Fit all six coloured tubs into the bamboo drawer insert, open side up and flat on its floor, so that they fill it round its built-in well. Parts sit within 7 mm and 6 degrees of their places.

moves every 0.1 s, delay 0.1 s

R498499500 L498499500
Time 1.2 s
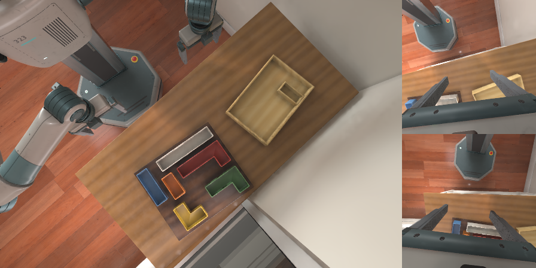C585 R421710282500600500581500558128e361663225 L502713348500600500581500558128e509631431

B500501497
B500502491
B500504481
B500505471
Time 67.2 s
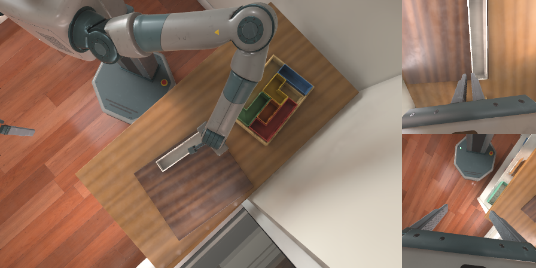C585 R340710278500600500592500460128e261663301 L511758266501600500437500578013e534636327

L439510484500504501500
L454507488500503501500
L468505492
L482502496499501500500
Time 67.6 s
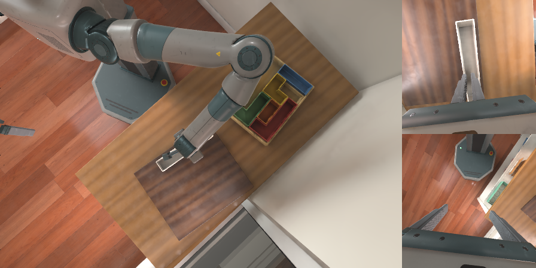C585 R340710278500600500592500460128e261663301 L490762260500600500442500581013e535647314

L492500499499501500500
hold
hold
L499505502
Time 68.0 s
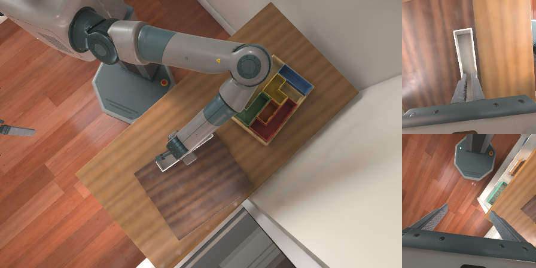C585 R340710278500600500592500460128e261663301 L486763258500600500443500582013e535650311

L498512502
L498520502
L499523501
L500522501
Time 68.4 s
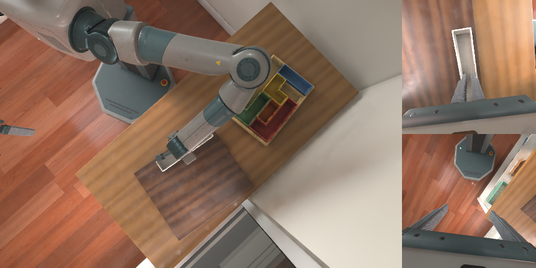C585 R340710278500600500592500460128e261663301 L486766259500600500443500582013e535651310

L500518501500500500500
L500511501
L499506501500500500517
hold
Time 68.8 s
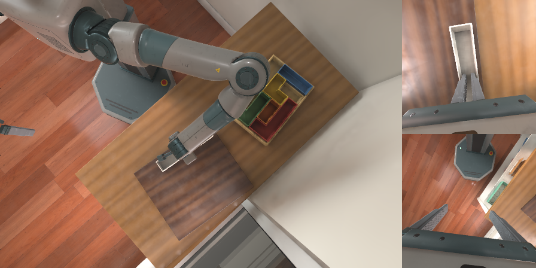C585 R340710278500600500592500460128e261663301 L486773259500600500443500582013e535655307

hold
L500500501
L500499501
L500496501
L500490501
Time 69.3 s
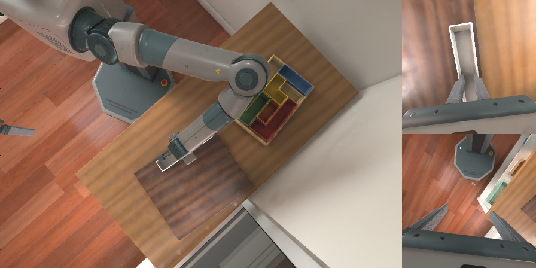C585 R340710278500600500592500460128e261663301 L486773259500600500443500582027e535655306

L500480501
L499471502
L499466502
L499466502
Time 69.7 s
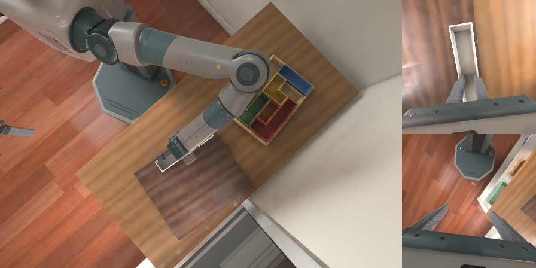C585 R340710278500600500592500460128e261663301 L486767259500600500442500582027e535653308

L499473501
L500481501
hold
hold
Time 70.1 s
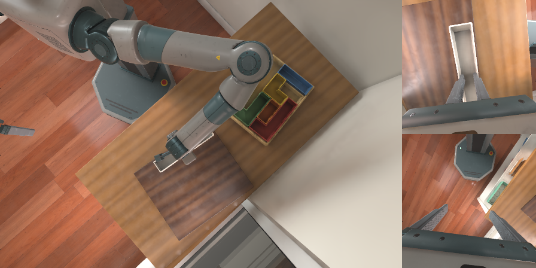C585 R340710278500600500592500460128e261663301 L486759259500600500443500582027e535648312

hold
L500498501
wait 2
L500492501e501502503
L499486501
L499481501
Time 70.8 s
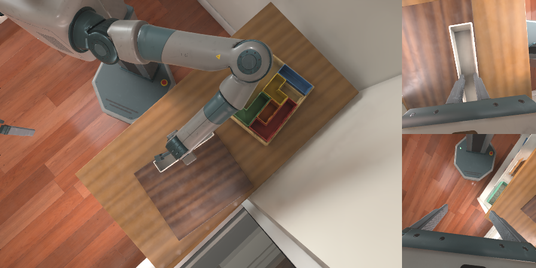C585 R340710278500600500592500460128e261663301 L486758259500600500443500582027e535648313

L500480503
L505481507
L513483513500499501500
L527487525499497501500
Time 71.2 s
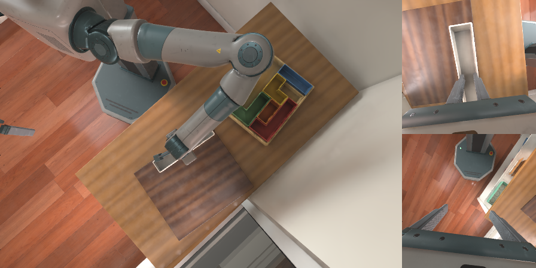C585 R340710278500600500592500460128e261663301 L486753259500600500443500582027e535645316

L541492537499496501500
L551496547499496501500
L556498552499495501500e491469562
L557498553499495501500e490475564
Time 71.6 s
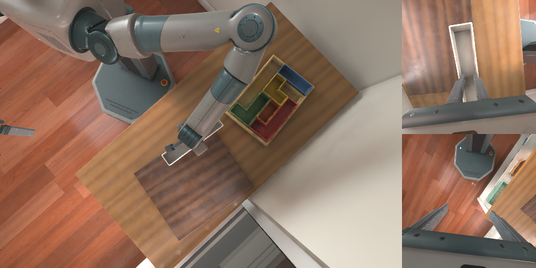C585 R340710278500600500592500460128e261663301 L497750269499600499440500580027e534635330

L558498553499495500500
L558498554499495500500
L558498554499495500500
L558498554499495501500
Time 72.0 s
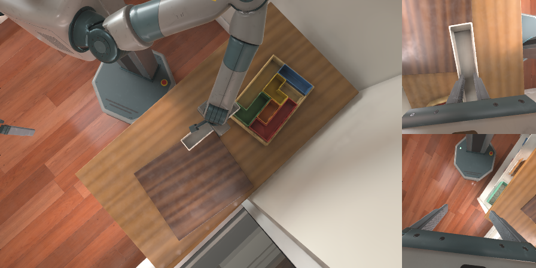C585 R340710278500600500592500460128e261663301 L516750285497600498436500577027e530627351

L558498554499495501500e488505554
L559499554499495501500e489510553
L558500554499495501500e490515549
L558505554499495501500e492515539
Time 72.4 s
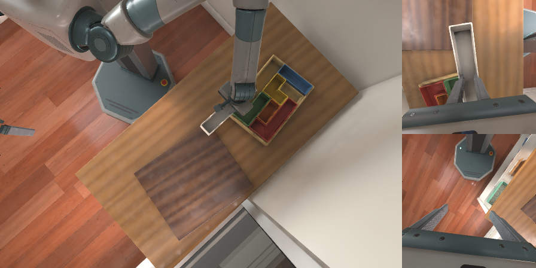C585 R340710278500600500592500460128e261663301 L533750300496600496432500573027e526628370

L558510554499495500500e495510523
L558513554499495500500e498505511
L557513553500495500500e501507505
L553511548500495500500e503511505
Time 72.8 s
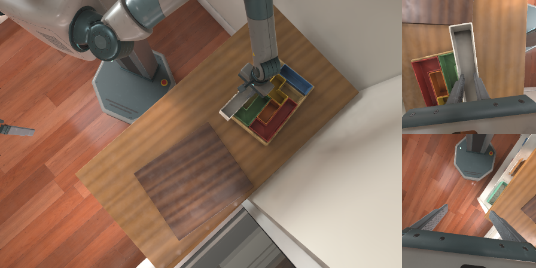C585 R340710278500600500592500460128e261663301 L554753320494600494428500569027e524632380

L545509542500496500500e503515507
L534507532500497500500e504512503
L523505523500498500500e503507499
L512502513
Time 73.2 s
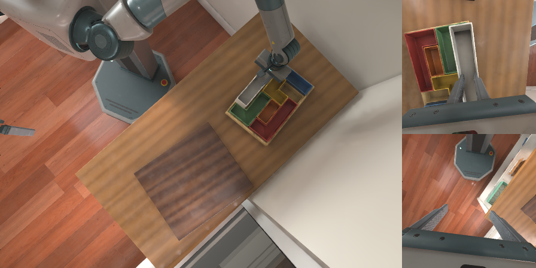C585 R340710278500600500592500460128e261663301 L570757334494600493424500565027e524636383

hold
hold
hold
hold
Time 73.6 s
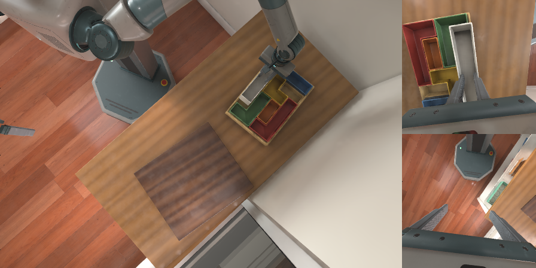C585 R340710278500600500592500460128e261663301 L573757336493600493424499565027e525637383

L499500500501500499500e502496493
L499502499502499498500e503490485
L499505497503499496500e505485475
L498507497505499495500e505482469
